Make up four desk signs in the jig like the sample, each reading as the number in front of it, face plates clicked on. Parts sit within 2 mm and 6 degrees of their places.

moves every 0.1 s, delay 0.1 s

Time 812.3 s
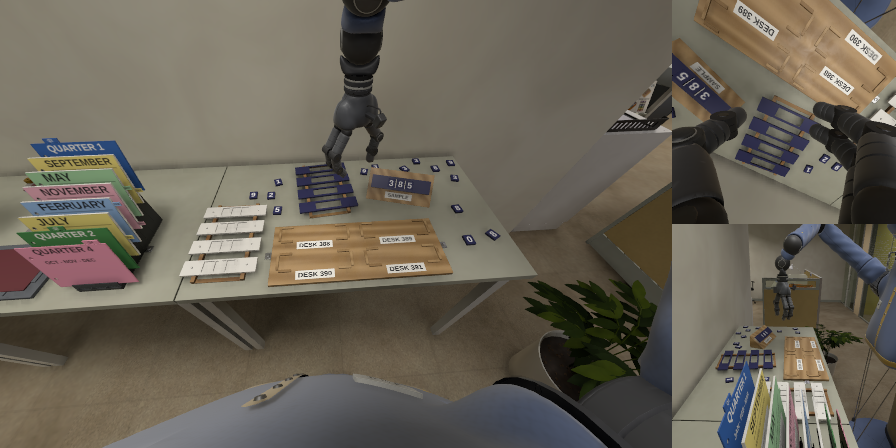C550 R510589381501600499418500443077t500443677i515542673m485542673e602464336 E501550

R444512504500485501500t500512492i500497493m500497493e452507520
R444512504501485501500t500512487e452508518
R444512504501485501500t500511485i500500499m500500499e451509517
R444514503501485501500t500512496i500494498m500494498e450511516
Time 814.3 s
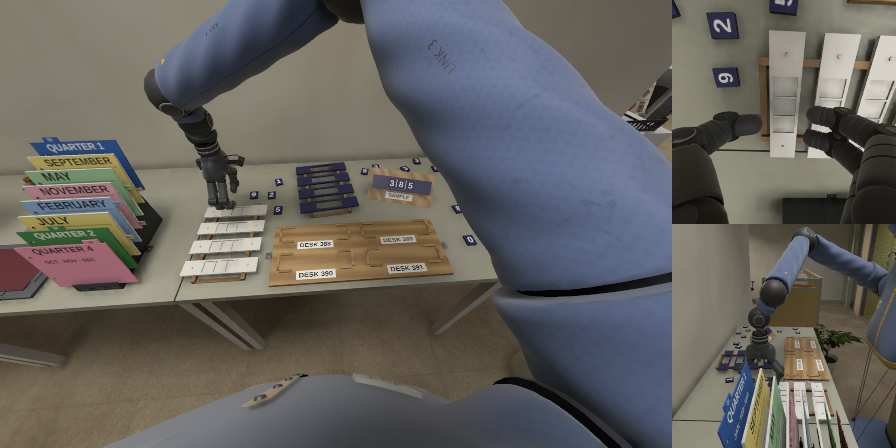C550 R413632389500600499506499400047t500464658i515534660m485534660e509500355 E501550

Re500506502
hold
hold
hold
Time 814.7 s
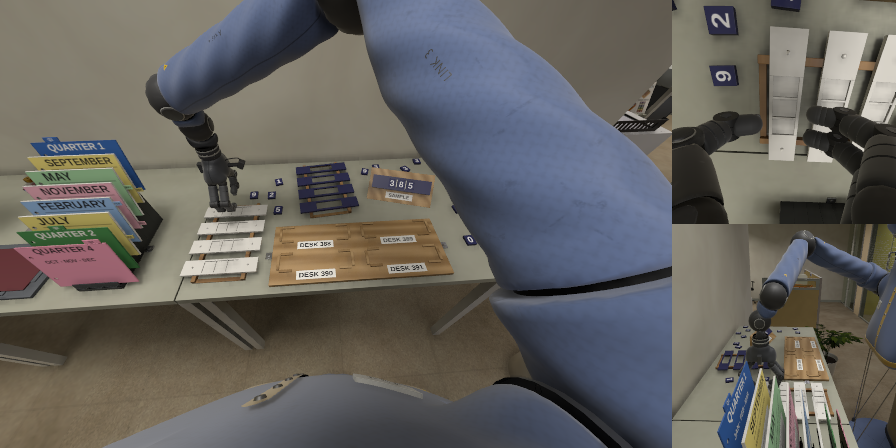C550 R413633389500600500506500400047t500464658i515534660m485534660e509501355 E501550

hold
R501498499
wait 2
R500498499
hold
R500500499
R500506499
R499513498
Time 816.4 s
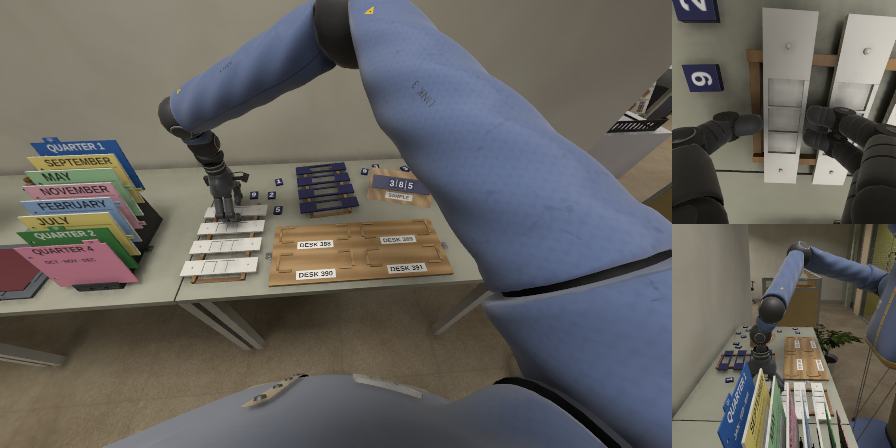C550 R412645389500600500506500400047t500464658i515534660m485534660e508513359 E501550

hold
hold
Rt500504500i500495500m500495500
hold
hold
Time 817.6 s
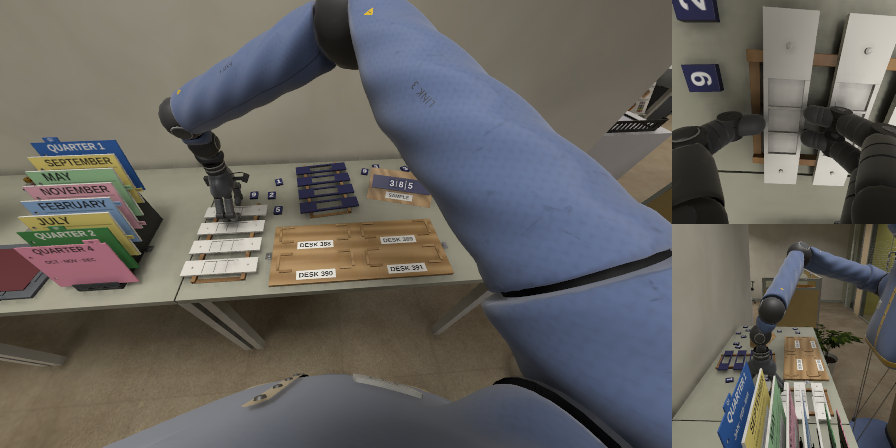C550 R412645389500600500506500400040t500468659i515531660m485531660e508513359 E501550

R508484496
R521481491
R536482487
R548485484
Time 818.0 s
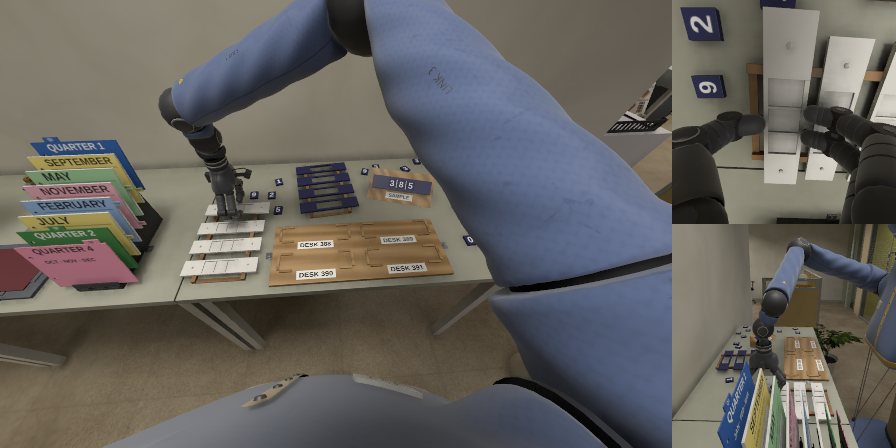C550 R420639386500600500506500400040t500468659i515531660m485531660e518507360 E501550

R554488481499500500500e553484509
R555492480e553485507
R556495479e553487505
R555497480e552491504
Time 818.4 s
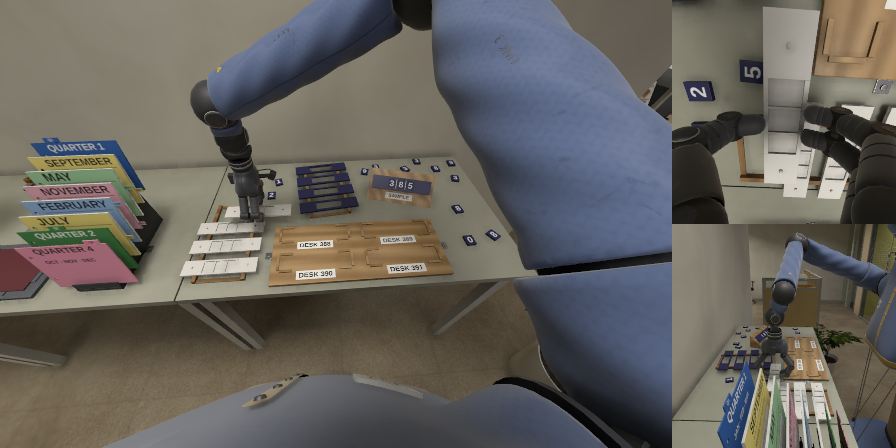C550 R439636379499600500506500400040t500468659i515531660m485531660e534501363 E501550

R556499480e551494503
R555502480e549495501
R554505480
R551506481
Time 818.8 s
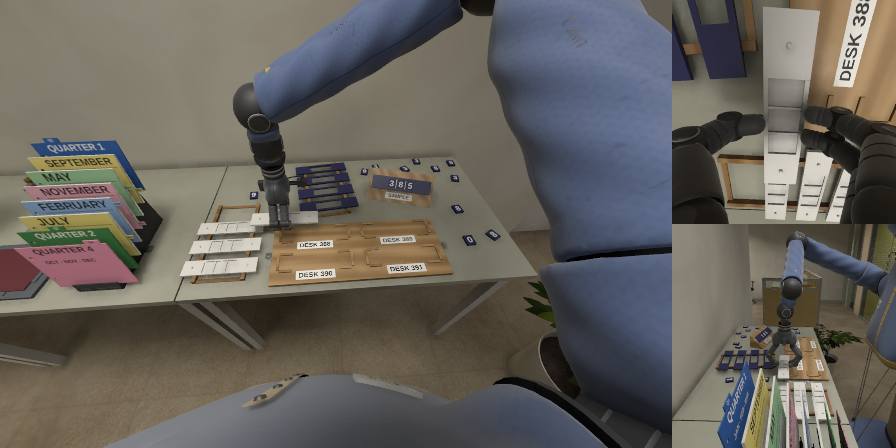C550 R465636370499600500506500400040t500468659i515531660m485531660e561497364 E501550

R544508484
R535509487e530504499
R525509490e521504500
R516508493e514505501
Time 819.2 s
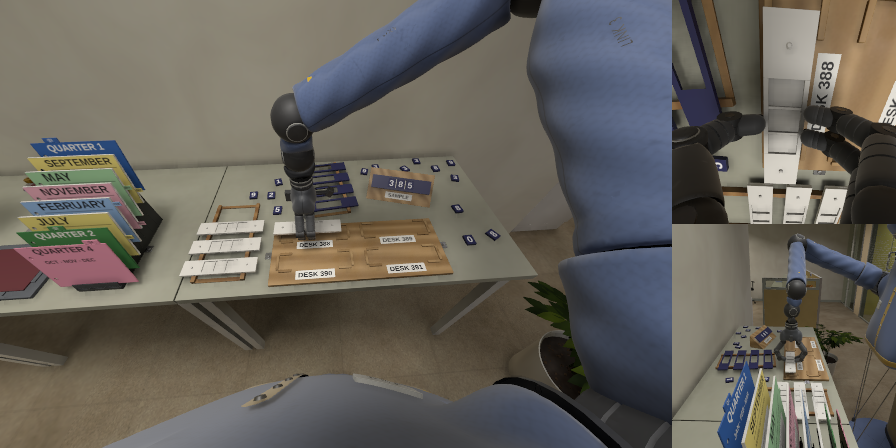C550 R481640365499600500506500400040t500468659i515531660m485531660e574498363 E501550

R508505496e507505501
Re503503501
R500499499
hold
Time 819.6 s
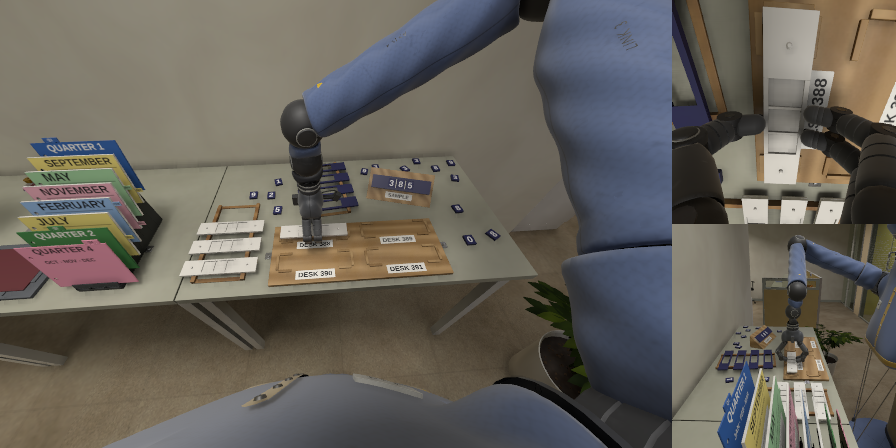C550 R483642364500600500507500400040t500468659i515531660m485531660e576499363 E501550

hold
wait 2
R497499499
hold
hold
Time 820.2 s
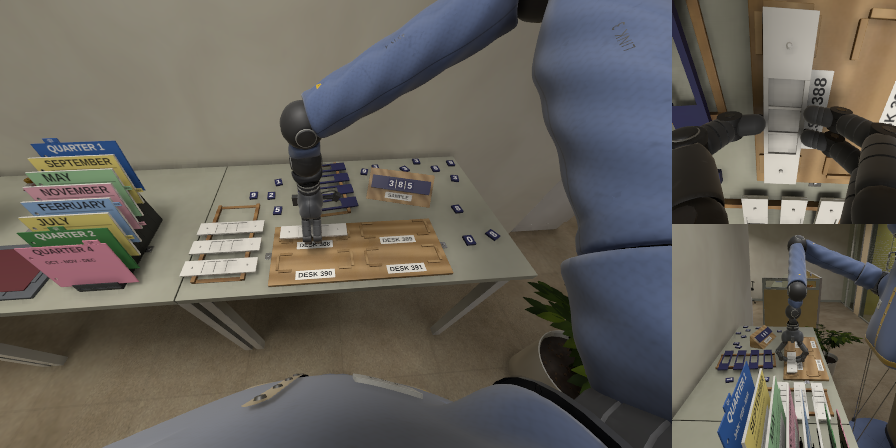C550 R483642364500600499506499400040t500468659i515531660m485531660e575499364 E501550

hold
R501501500500499500500
R502504501
R501506501
R500505500
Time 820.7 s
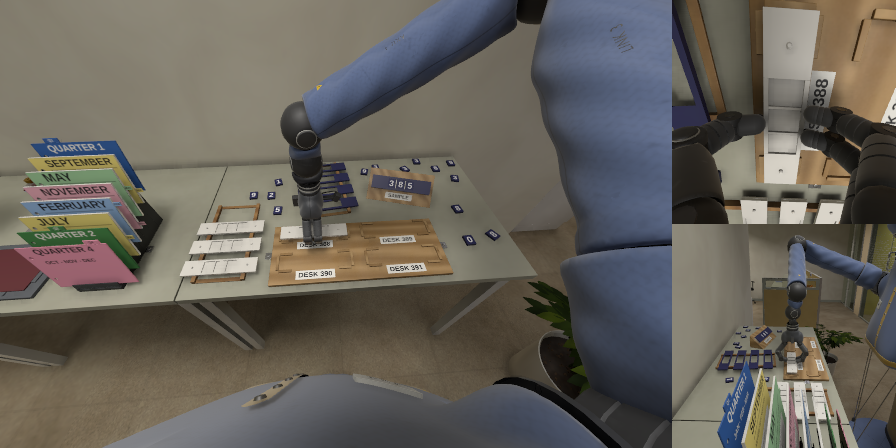C550 R484644364500600499507499400040t500468659i515531660m485531660e576500364 E501550

R499504499
R499502499
hold
hold
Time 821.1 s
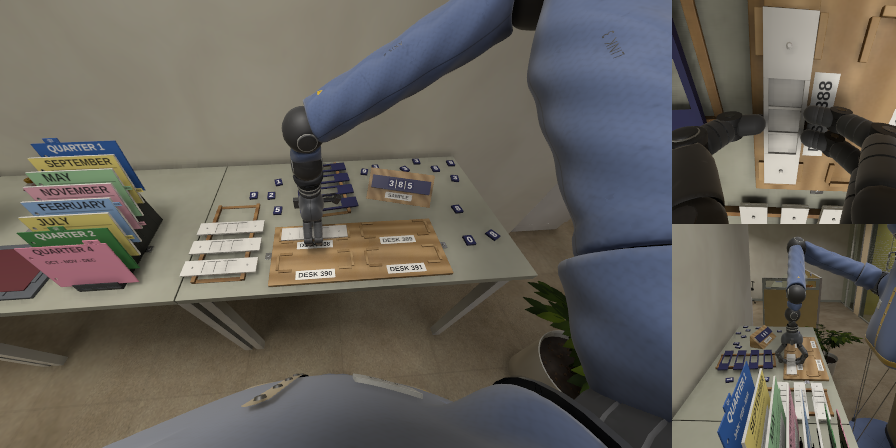C550 R484645365500600499507499400040t500468659i515531660m485531660e575501364 E501550

Rt500505498i500495498m500496499
R499498499t500502500i500498500m500499500
R499497499t500499500i500501500m500501500
R499495499t500498500i500502500m500503500
R499491499t500497500i500503500
R496486499t500497500
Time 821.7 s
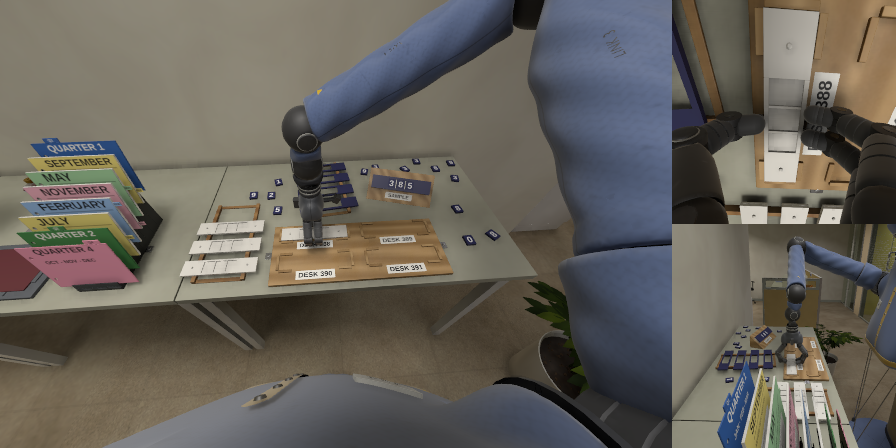C550 R483645364500600499507499400042t500467659i515531660m485532660e575501364 E501550

R486482500i500502500e492489497
R473480501e480490498
R459480502e468493500
R450483504e459495500
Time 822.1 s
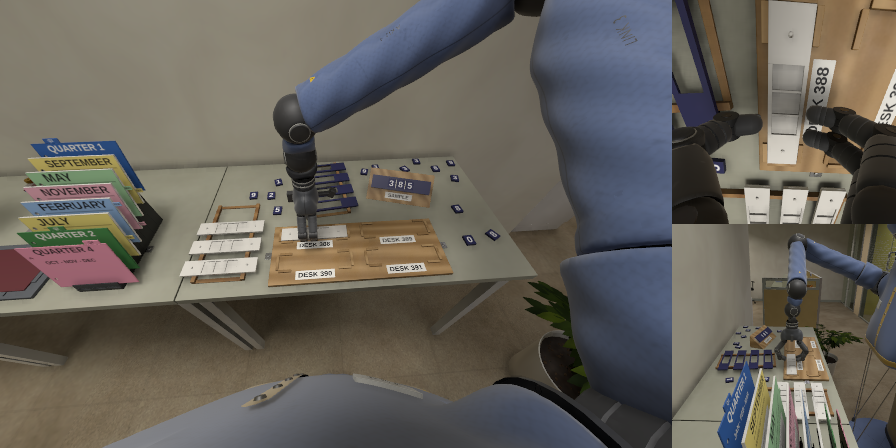C550 R478638365500600499507499400047t500464659i515534660m485534660e571497363 E501550

R445487504500500500500e454499501
R444491503e452501500
R444493503e452505500
R443496503e451506498
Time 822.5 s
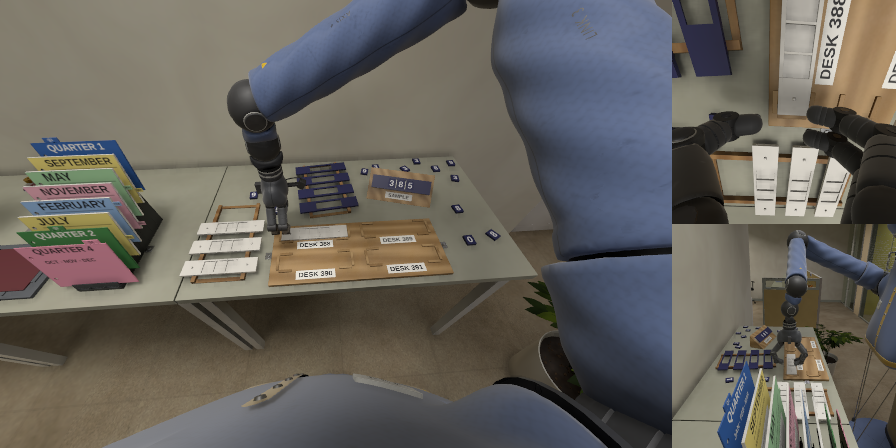C550 R457633367500600499507499400047t500464659i515534660m485534660e553495363 E501550

R443499503
R444501504
R446504503
R450507503
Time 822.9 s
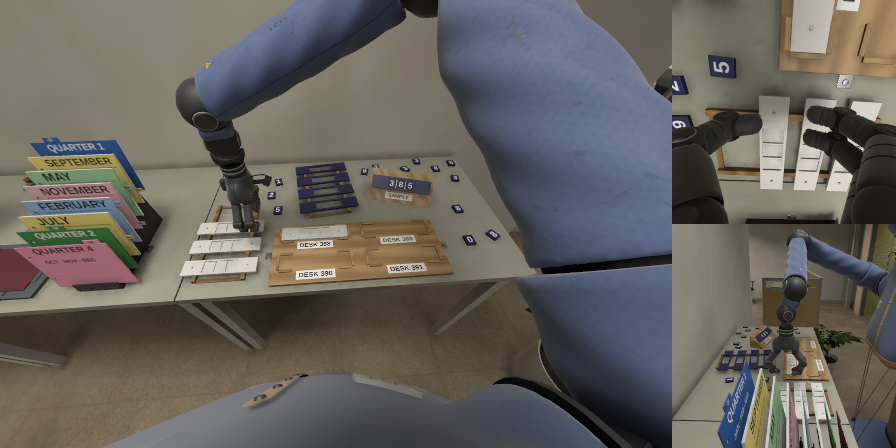C550 R431632369500600499507499400047t500464659i515534660m485534660e527500361 E501550

R459509502e462513494
R469509502
R480507501
R488505500
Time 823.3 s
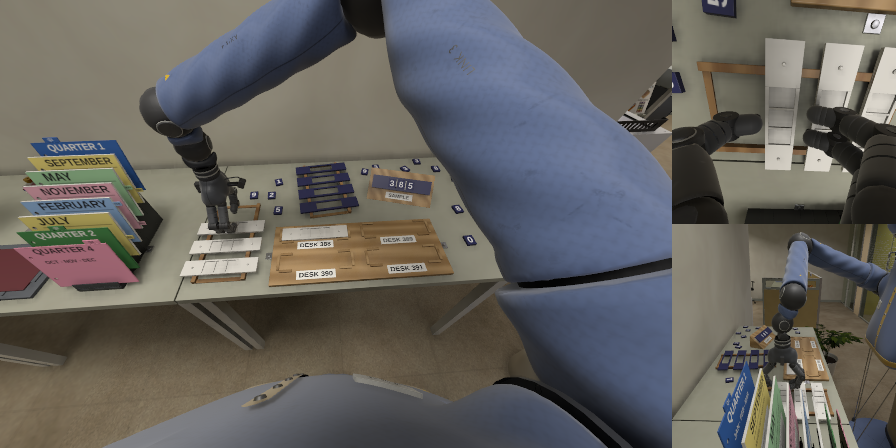C550 R415637370501600499507499400047t500464659i515534660m485534660e513504358 E501550

hold
R499500499
hold
hold
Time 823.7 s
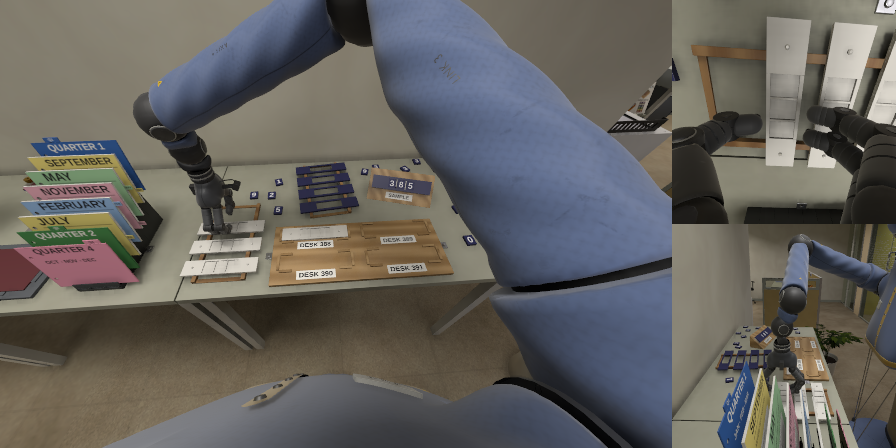C550 R413638370500600499507499400047t500464659i515534660m485534660e512505358 E501550

hold
hold
R501499500
R502499500
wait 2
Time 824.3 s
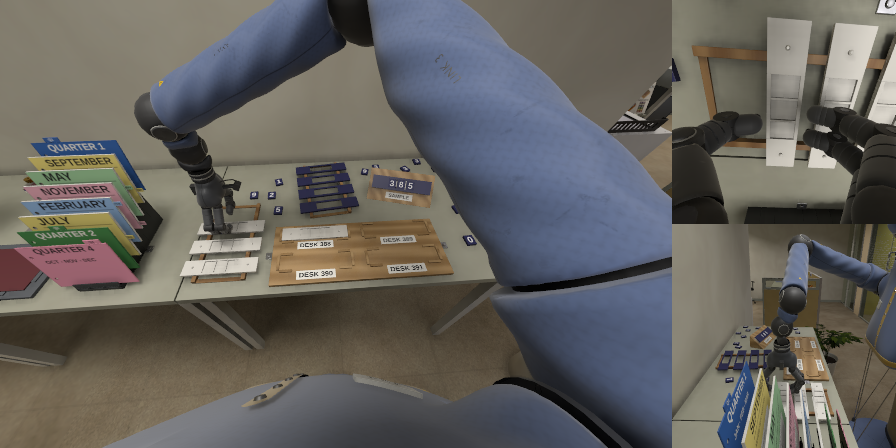C550 R413638370500600499507499400047t500464659i515534660m485534660e513505358 E501550

hold
R500509499500501500500
R500518499
R501519499
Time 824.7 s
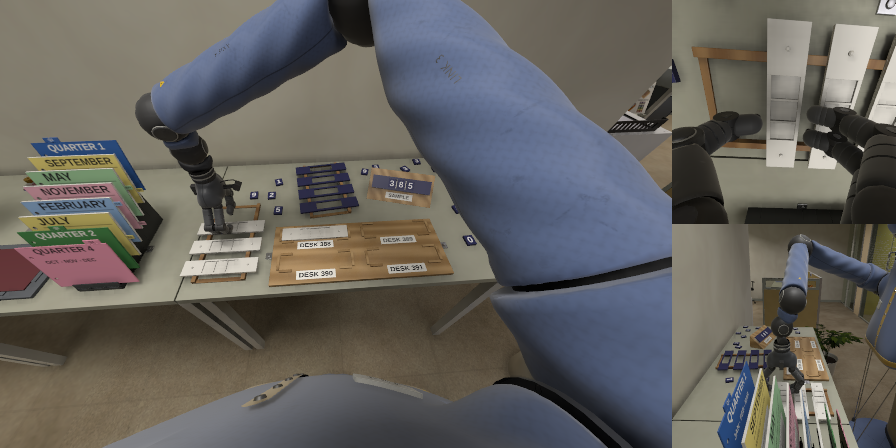C550 R413639370500600499507499400047t500464659i515534660m485534660e512506359 E501550

R501512500
R500507499
R500503499
R500501499
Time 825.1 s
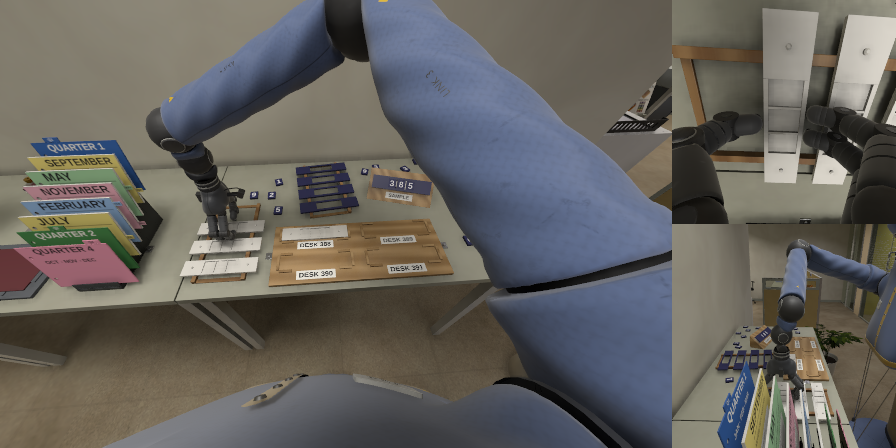C550 R413646370500600499506499400047t500464659i515534660m485534660e511511360 E501550

hold
hold
hold
Rt500504500i500495500m500495500
hold
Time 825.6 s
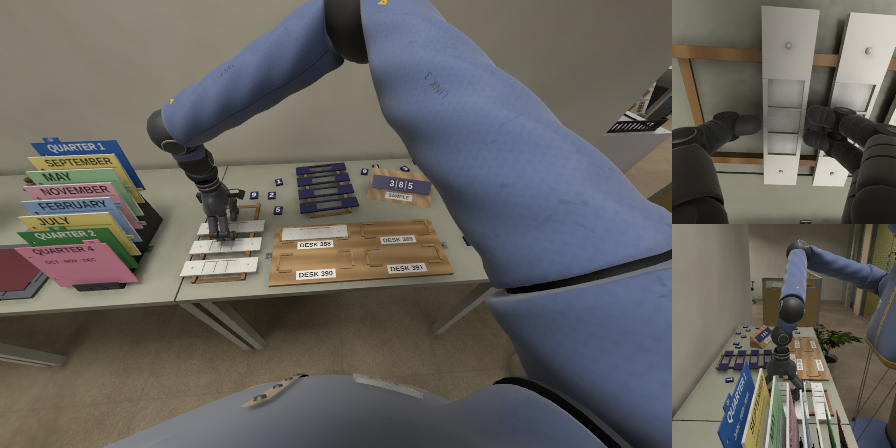C550 R413646370500600499506499400045t500465659i515533660m485533660e511511360 E501550

Ri500495500m500495500
Ri500499500m500499500
Rt500504498i500498499m500498499
hold
R500496499t500505499
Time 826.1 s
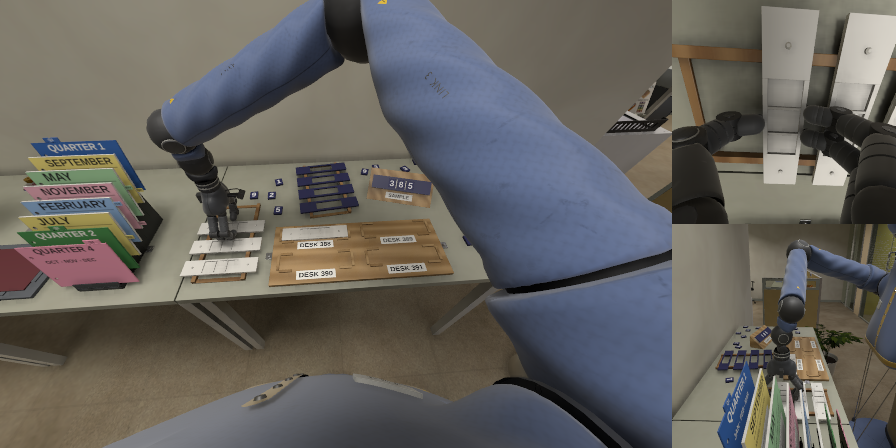C550 R413646370500600499506499400041t500467659i515530660m485530660e511511360 E501550

R500491499i500498499
R507486499i500497499m500497499
R520483499t500505498m500496499e520486502
R534484499e532484505
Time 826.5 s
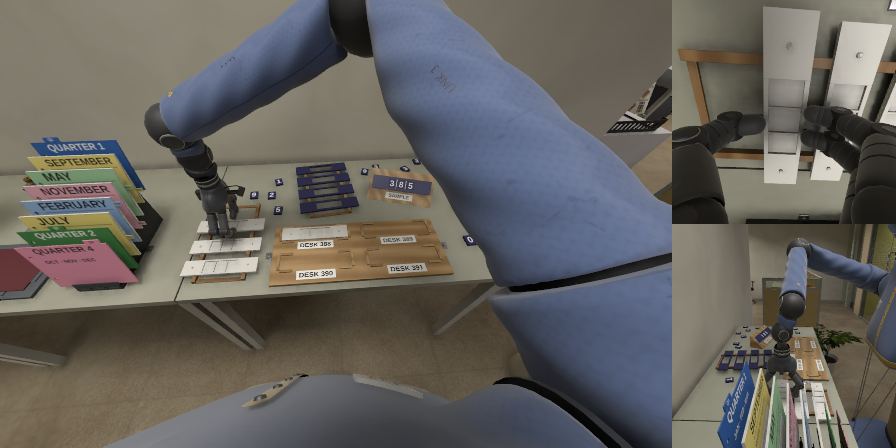C550 R415642370500600499506499400040t500468659i515531660m485531660e513509360 E501550

R546485499t500506498i500495499m500495499e543485508
R551487499e548487508
R554490498t500507497i500494498m500494498e550489507
R554493498e550490505
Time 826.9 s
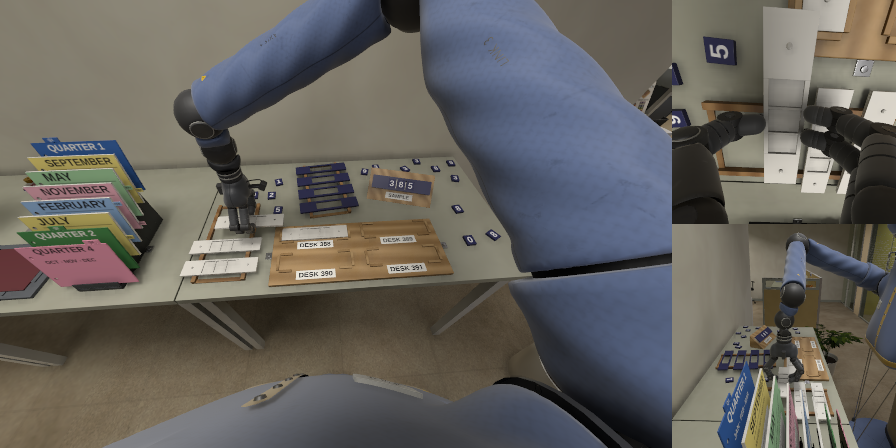C550 R437636370499600500506500400040t500468659i515531660m485531660e535500363 E501550

R554493499e550490503
R555494499e550491501
R555495499e550493500
R554496498e550495499
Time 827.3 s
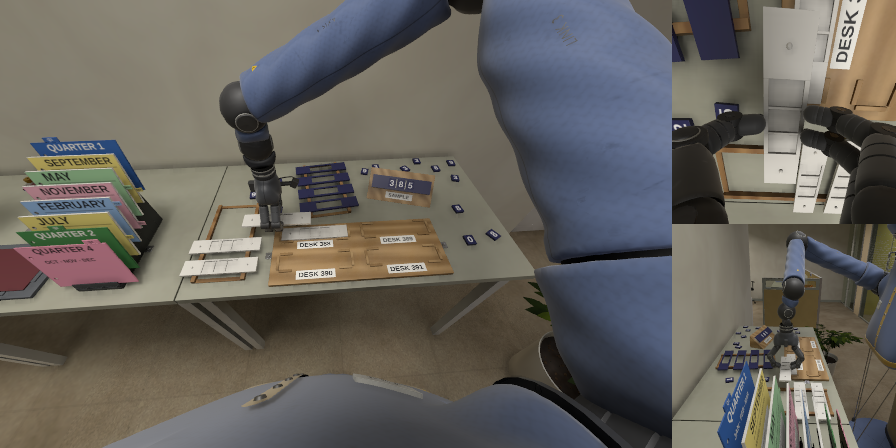C550 R460634370499600500506500400040t500468659i515531660m485531660e556496363 E501550

R554497498e549495497
R554498499e549496495
R554499499e549496493
R554499499e548497491
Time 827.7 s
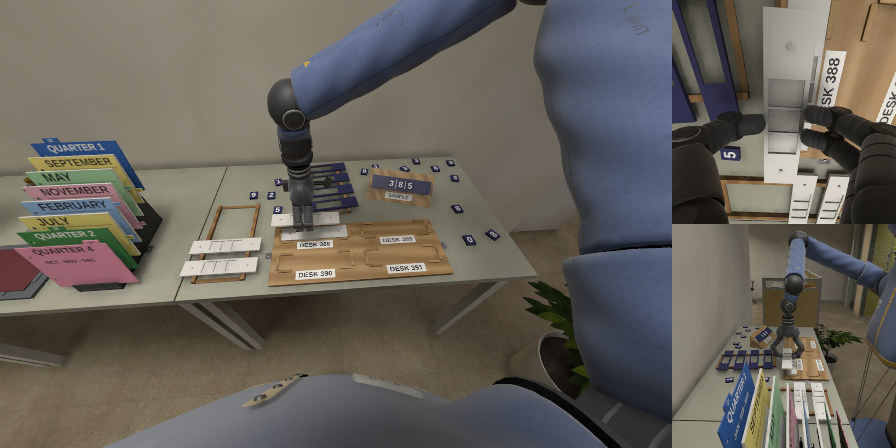C550 R480634369499600500506500400040t500468659i515531660m485531660e572494362 E501550

R554499499e549498489
R554500499e550499487
R553501499e548500486
R553501499e548501485
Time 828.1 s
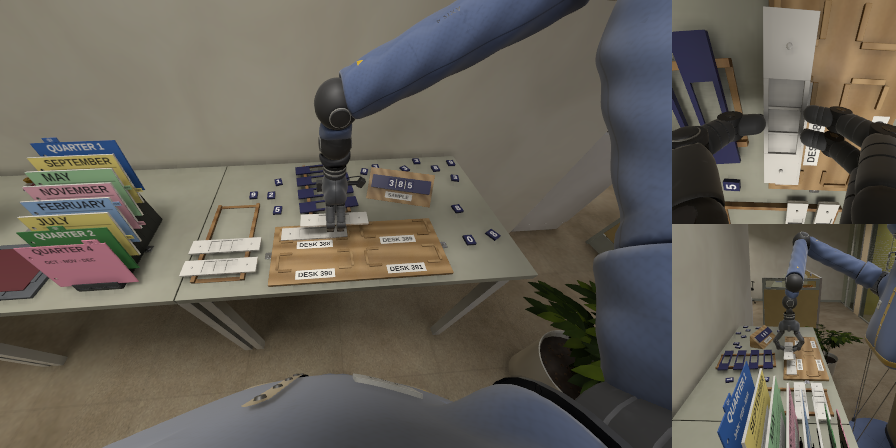C550 R502634369499600499506499400040t500468659i515531660m485531660e593492357 E501550

R554503498e549503483
R553504499e549503481
R554505499e547506480
R551505499e547510480
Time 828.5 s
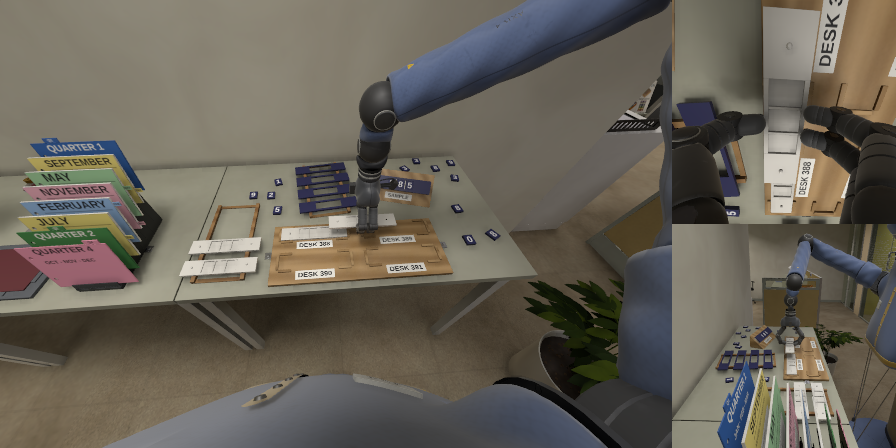C550 R528636369499600499506499400040t500468659i515531660m485531660e619493347 E501550

R548507498e551525482
R542508499e545527484
R534509499
R524507499
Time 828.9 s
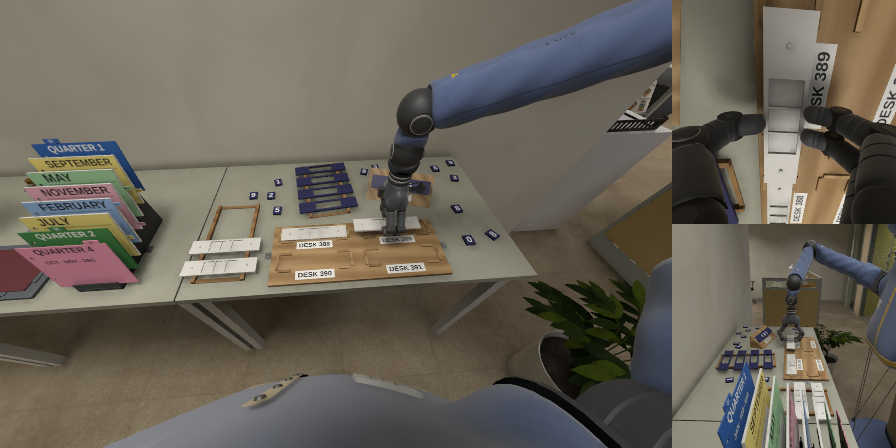C550 R546640369499600499506499400040t500468659i515531660m485531660e636502340 E501550

R514505499e515514494
R508503499e512514496
hold
hold
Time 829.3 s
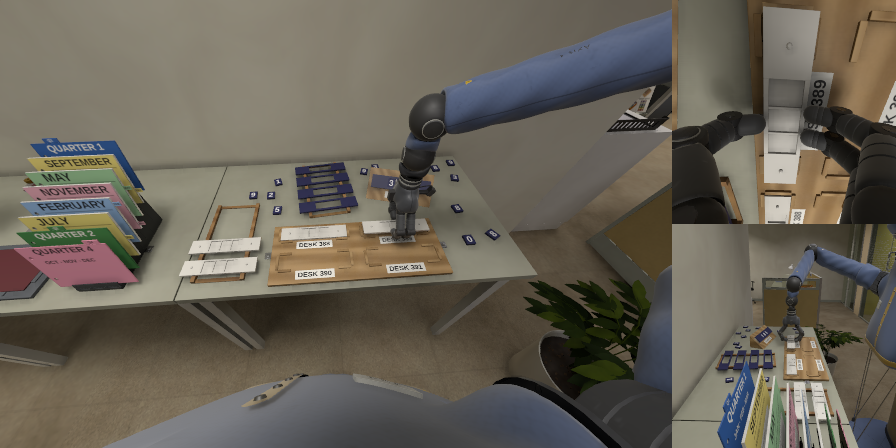C550 R551642369499600499506499400040t500468659i515531660m485531660e641505338 E501550

hold
hold
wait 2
R498498499
hold
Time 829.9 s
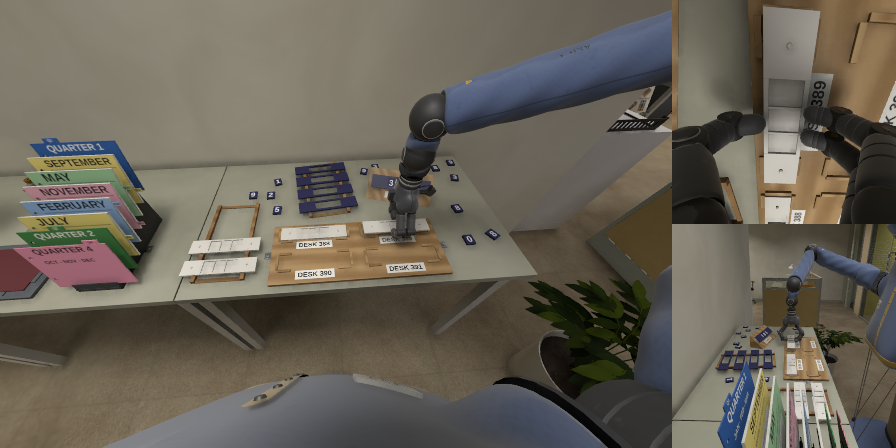C550 R551642369500600499506499400040t500468659i515531660m485531660e641505338 E501550

hold
hold
R498501500500499500500
R498504501
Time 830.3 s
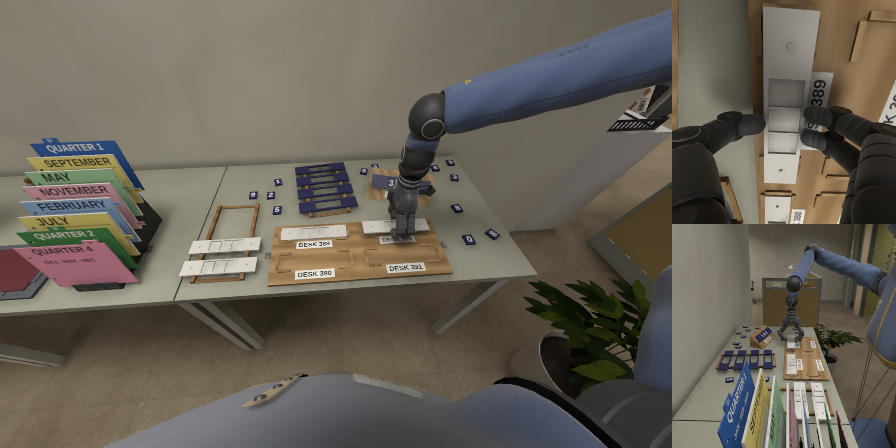C550 R550642369500600499507499400040t500468659i515531660m485531660e640505339 E501550

R498506501
R499505500
R499503499
R499502499
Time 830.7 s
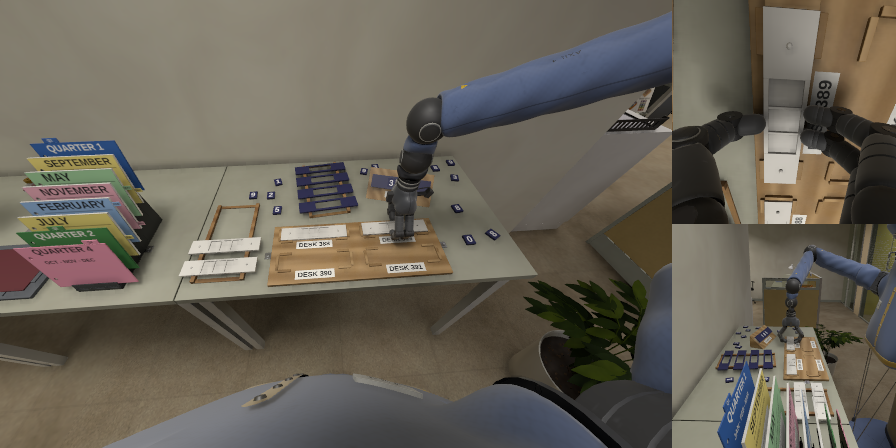C550 R550645369500600499507499400040t500468659i515531660m485531660e640507340 E501550

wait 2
Rt500506498i500496499m500495499
R499499499t500502499i500499499m500498499
R499497499t500499500i500501500m500501500
R499495499t500497500i500502500m500502500
R499491499t500496500i500504500m500504500
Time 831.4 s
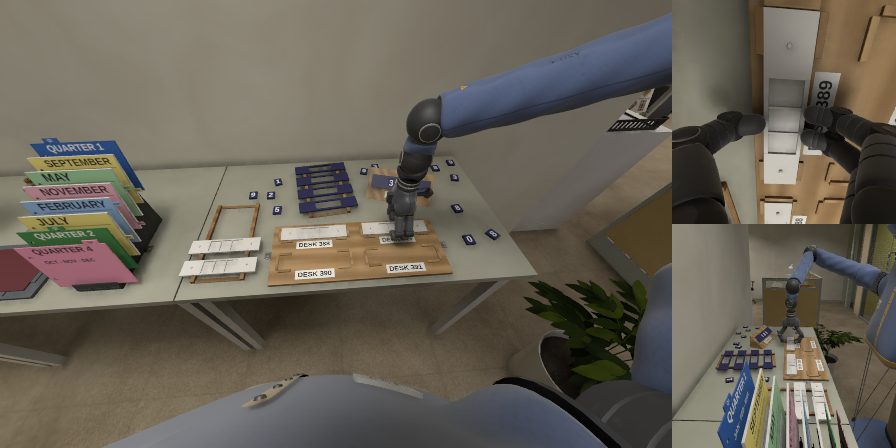C550 R550644369500600499507499400042t500467659i515531660m485531660e640507340 E501550

R496487498i500503500m500503500
R485484497
R473483496e481489510
R460483494e470487516
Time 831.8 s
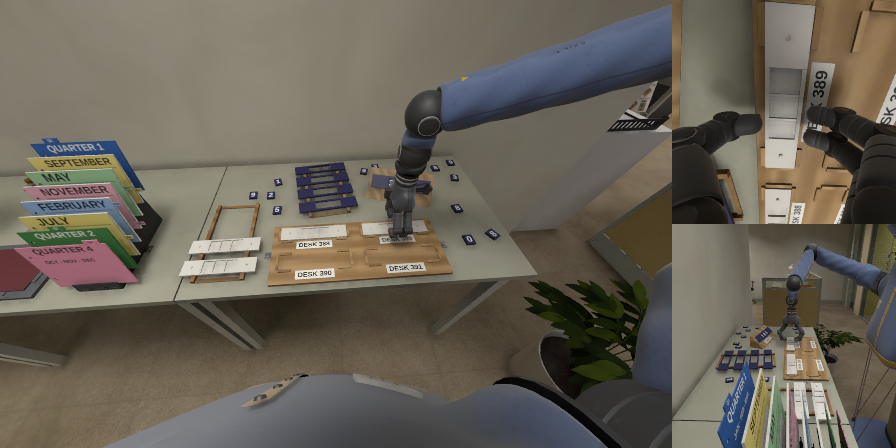C550 R546640369499600499507499400047t500464659i515534660m485534660e639505340 E501550

R452484493e464487519
R447486492t500501500
R446488492
R445490492
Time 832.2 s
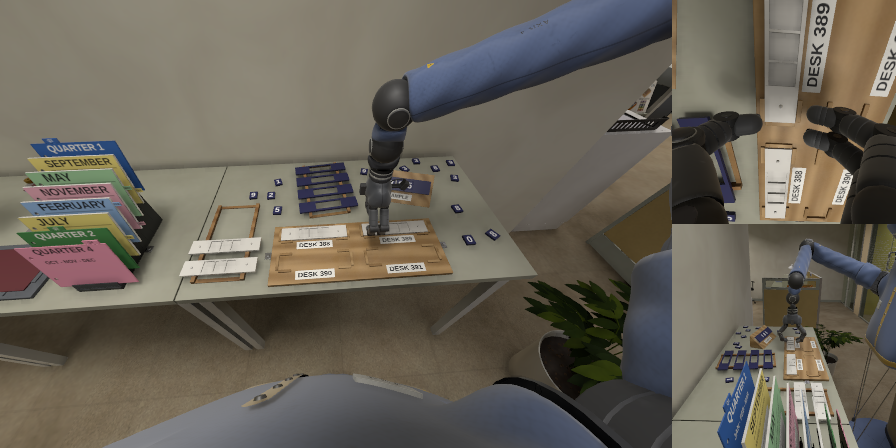C550 R527634366500600499507499400047t500464659i515534660m485534660e624499347 E501550

R445492492e454495519
R446494492
R445494491
R445495492e452500515
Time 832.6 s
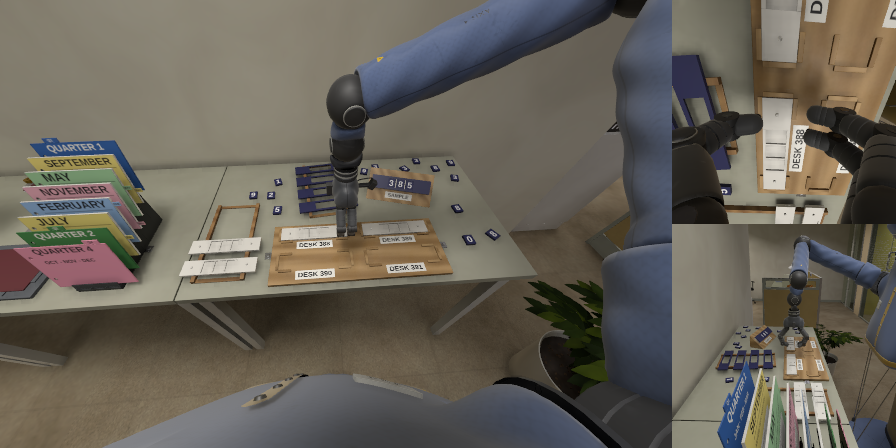C550 R502631363500600499507499400047t500465659i515534660m485534660e598497358 E501550

R445496492
R445497492
R445498492
R445499492e450504508
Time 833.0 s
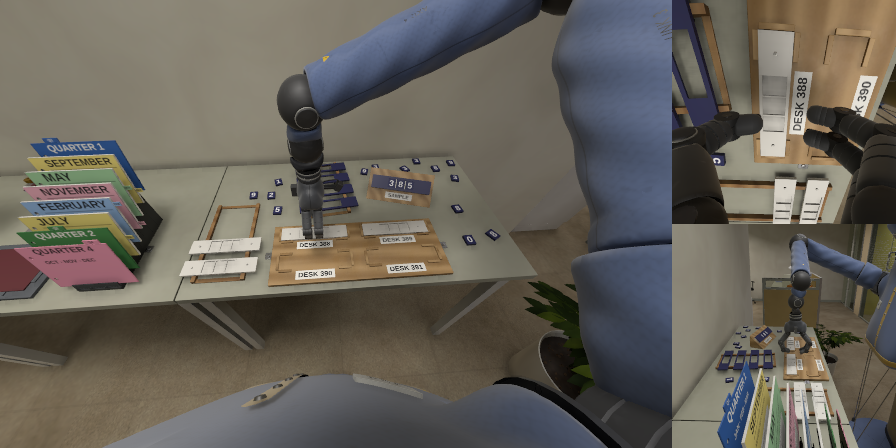C550 R479630360500600499507499400047t500465659i515534660m485534660e577497363 E501550

R445500491e449503506
R444500491e449504504
R445500492
R445502492
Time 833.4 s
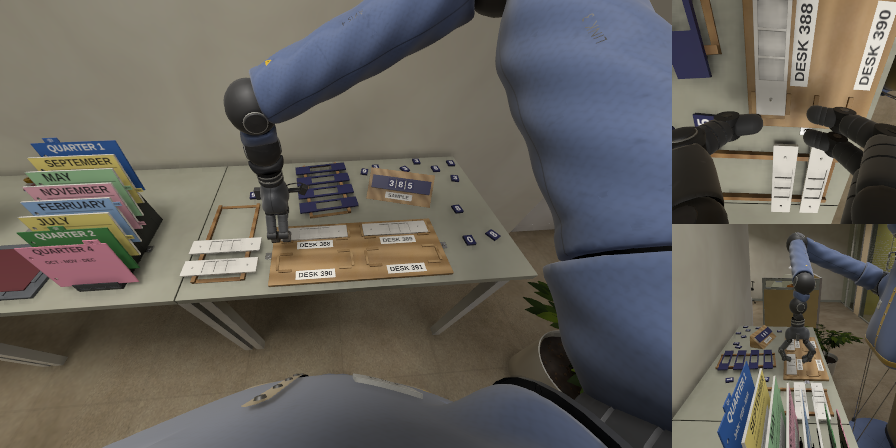C550 R456630357500600499507499400047t500465659i515534660m485534660e554498364 E501550

R445503493
R445504492e450510498
R447505492e451509495
R449507492e453510494
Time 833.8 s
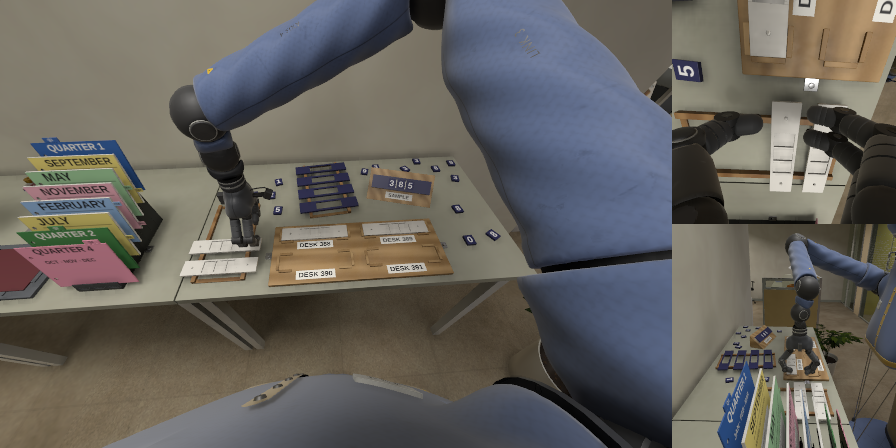C550 R434632354500600499507499400047t500465659i515534660m485534660e533502363 E501550

R454508493
R462508494
R470508495
R480506497
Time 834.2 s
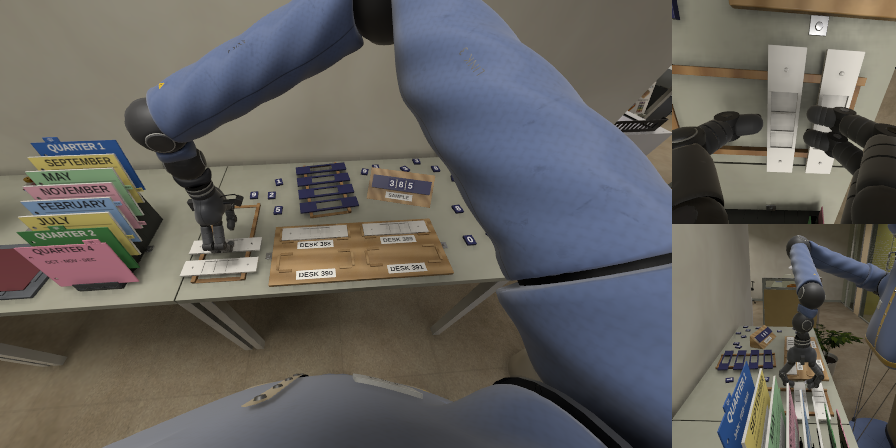C550 R418636352500600499507499400047t500465659i515534660m485534660e517506360 E501550

R488505498
R495502499
hold
hold
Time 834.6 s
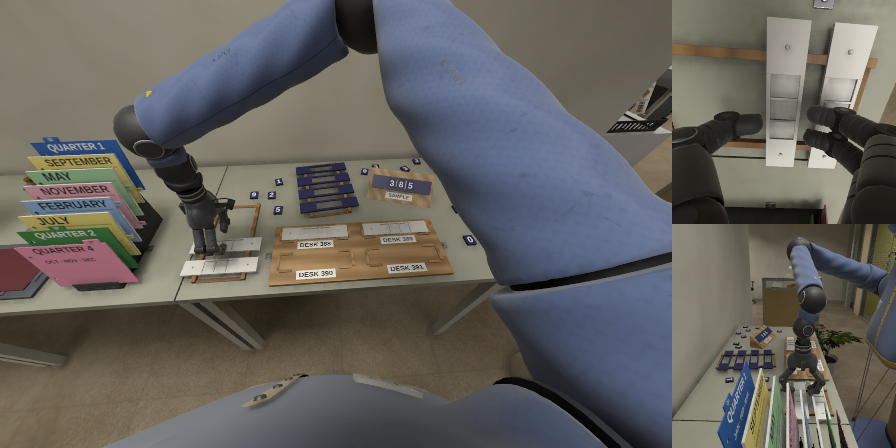C550 R414638352500600499507499400047t500465659i515534660m485534660e514508360 E501550

hold
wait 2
R501499499
hold
hold
